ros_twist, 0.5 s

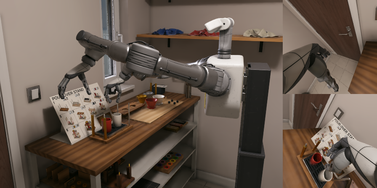R 671 26 1084, 0 0 -100, 97 25 0, 26, tips 15 29 135, 25 71 136, 7 72 135, -11 43 71. L 677 409 1229, 0 0 -100, -71 -71 1, 104, tips 9 10 133, 25 -112 135, 7 -113 135, -11 -113 131. Base. Camera -7 1433 1564, 32 -91 -27, -94 -33 -1

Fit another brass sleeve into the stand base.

right_twist: {linear: {x: -0.009, y: -0.239, z: -0.003}, angular: {x: 0.01, y: -0.01, z: -0.14}}
right_gripper: {position: 0.026}
right_thumb: {thumb_x: 0.000, thumb_y: 0.000, thumb_z: 0.000}
right_index: {index_x: 0.000, index_y: 0.000, index_z: 0.000}
right_middle: {middle_x: 0.000, middle_y: 0.000, middle_z: 0.000}
right_ring: {ring_x: 0.000, ring_y: 0.000, ring_z: 0.000}
left_twist: {linear: {x: 0.000, y: 0.000, z: 0.000}, angular: {x: 0.00, y: 0.00, z: 0.00}}
left_gripper: {position: 0.104}
left_thumb: {thumb_x: 0.000, thumb_y: 0.000, thumb_z: 0.000}
left_index: {index_x: 0.000, index_y: 0.000, index_z: 0.000}
left_middle: {middle_x: 0.000, middle_y: 0.000, middle_z: 0.000}
left_ring: {ring_x: 0.000, ring_y: 0.000, ring_z: 0.000}
cmd_vel: {linear: {x: 0.000, y: 0.000}, angular: {z: 0.000}}
